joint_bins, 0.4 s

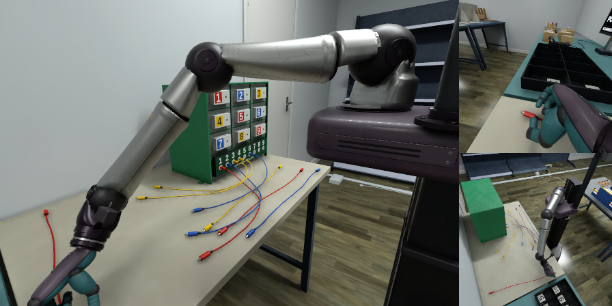R joints -40 92 14 47 -127 -42 105, 363 557 24, -51 10 -86, 14 99 3, 11, tips 18 29 107, 17 66 108, 6 44 74, -10 40 66, -21 39 59. Torso joints 864. Base. Camera -9 576 418, 61 -73 -31, -77 -63 -3

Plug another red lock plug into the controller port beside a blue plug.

125 139 126 116 130 126 128 31 128 128 128 128 128 128 128 128 128 128 128 128 128 128 128 128 128 128 128
